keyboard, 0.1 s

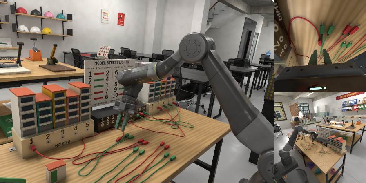R -49 401 809, -21 87 -45, 90 0 -43, 20. Base. Camera 466, 2 26 97, 100 -8 0

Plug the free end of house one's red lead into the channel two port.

> a1 f12 s1
